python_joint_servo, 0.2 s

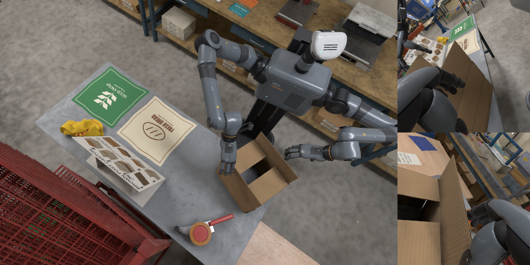R joints -56 141 61 100 -68 42 -163, 537 -120 293, -3 -1 -100, 90 43 -3, 96, tips 16 -13 122, 29 106 123, 6 107 125, -18 107 121. L joints 5 89 18 144 122 -70 -23, 361 173 293, -1 0 -100, -18 98 0, 96, tips 17 13 122, 29 -106 123, 6 -107 124, -18 -107 121. Torso joints 662. Base. Camera 921 -151 1299, -40 -13 -91, -45 89 7
right.servo_j([-0.977, 2.467, 1.064, 1.753, -1.189, 0.733, -2.839])
right.gripper.move(0.096)
right.move_thumb(0.016, -0.013, 0.122)
right.move_index(0.029, 0.106, 0.123)
right.move_middle(0.006, 0.107, 0.125)
right.move_ring(-0.018, 0.107, 0.121)
left.servo_j([0.086, 1.550, 0.313, 2.512, 2.135, -1.220, -0.403])
left.gripper.move(0.096)
left.move_thumb(0.017, 0.013, 0.122)
left.move_index(0.029, -0.106, 0.123)
left.move_middle(0.006, -0.107, 0.124)
left.move_ring(-0.018, -0.107, 0.121)
torso.move(0.662)
base.move(0.000, 0.000, 0.000)

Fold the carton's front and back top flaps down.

right.servo_j([-0.964, 2.464, 1.061, 1.772, -1.199, 0.734, -2.818])
right.move_thumb(0.017, -0.013, 0.122)
right.move_index(0.029, 0.107, 0.123)
left.servo_j([0.139, 1.573, 0.253, 2.501, 2.138, -1.198, -0.404])
left.move_thumb(0.017, 0.012, 0.122)
left.move_index(0.029, -0.107, 0.123)
left.move_ring(-0.018, -0.106, 0.121)
